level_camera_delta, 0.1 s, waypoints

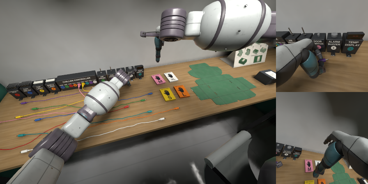R 116 286 601, 4 94 35, 12 -35 93, 85, tips 21 -14 152, 22 129 153, 9 54 93. L -89 620 676, 32 91 28, 65 1 -76, 0, tips 24 -43 133, 28 -70 135, 9 -55 78. Base. Head -27 47. Camera 655, 0 73 68, 100 0 0

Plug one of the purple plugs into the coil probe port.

R500501499500499501501t500500500m500500500 L503485493500500500501t501493497i501505497m500500500 B500500500 E503499
